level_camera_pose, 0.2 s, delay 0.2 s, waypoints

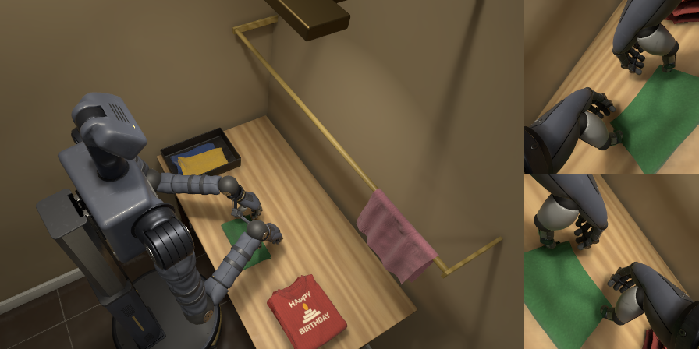R 68 1385 687, -11 99 -13, 65 17 74, 40, tips 15 19 124, 21 74 125, 4 75 125, -13 75 121, -28 77 109. L -2 1383 802, -16 99 -3, -97 -17 -15, 40, tips 15 -20 124, 21 -74 125, 4 -74 125, -13 -74 122, -28 -76 109. Base. Camera 2248, 3 81 59, 100 -4 0
R517846422489599487565517574040t500500500i500500500m500500500r500500500l500500500 L500846451484599497403483485040t500500500i500500500m500500500r500500500l500500500 B500500500

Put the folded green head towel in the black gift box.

R514843418489599487565517574040 L495842450483599497403483485040t500499500i500501500r500501500l500501500
